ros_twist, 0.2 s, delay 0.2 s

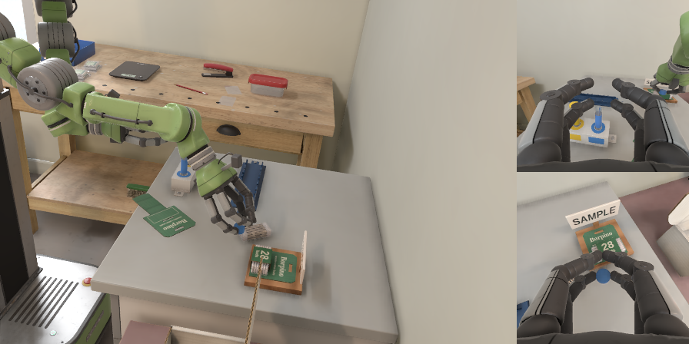R 770 -306 92, 66 -24 -71, -33 -94 0, 0, tips 19 -7 146, 18 6 145, -18 18 146, -18 -18 146. L 515 -89 172, 99 17 0, 17 -99 0, 25, tips 18 20 146, 18 -21 147, -18 -21 146, -18 21 147. Base. Camera 857 -1101 679, -8 86 -50, 98 15 11

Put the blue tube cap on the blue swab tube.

right_twist: {linear: {x: -0.112, y: 0.158, z: 0.074}, angular: {x: -0.07, y: 0.37, z: 0.44}}
right_gripper: {position: 0.000}
right_thumb: {thumb_x: 0.000, thumb_y: 0.000, thumb_z: 0.000}
right_index: {index_x: 0.000, index_y: 0.000, index_z: 0.000}
right_middle: {middle_x: 0.000, middle_y: 0.000, middle_z: 0.000}
right_ring: {ring_x: 0.000, ring_y: 0.000, ring_z: 0.000}
left_twist: {linear: {x: 0.011, y: 0.026, z: -0.191}, angular: {x: 0.00, y: 0.00, z: 0.00}}
left_gripper: {position: 0.025}
left_thumb: {thumb_x: 0.000, thumb_y: 0.000, thumb_z: 0.000}
left_index: {index_x: 0.000, index_y: 0.000, index_z: 0.000}
left_middle: {middle_x: 0.000, middle_y: 0.000, middle_z: 0.000}
left_ring: {ring_x: 0.000, ring_y: 0.000, ring_z: 0.000}
cmd_vel: {linear: {x: 0.000, y: 0.000}, angular: {z: 0.00}}
